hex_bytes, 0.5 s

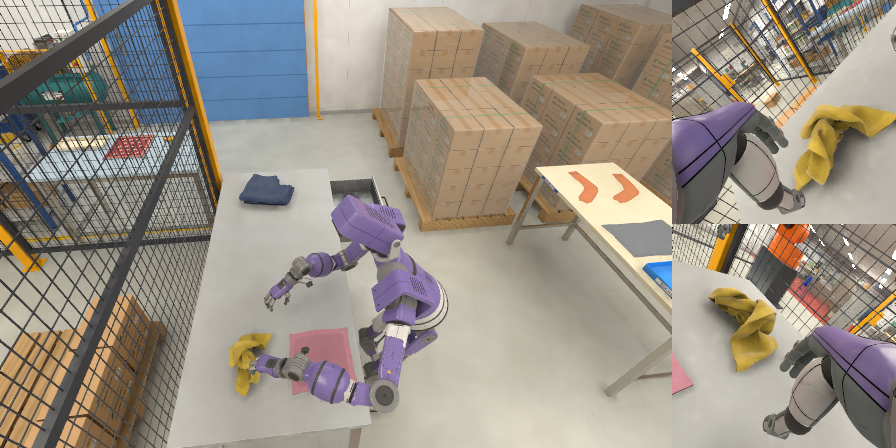R -254 1358 927, -17 98 -11, -82 -20 -54, 59, tips 15 10 124, 21 84 125, 4 84 125, -12 84 122. L -255 1299 597, -25 97 8, 91 26 -32, 59, tips 15 -10 124, 21 -84 125, 4 -84 125, -13 -85 122. Base. Camera 2262, 0 68 74, 100 -1 0

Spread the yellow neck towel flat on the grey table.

89191184E8AA88647B7BB80183A8018097D18008007D68008007DB800800800800800800800627800800800800800800800800800800800800800800800
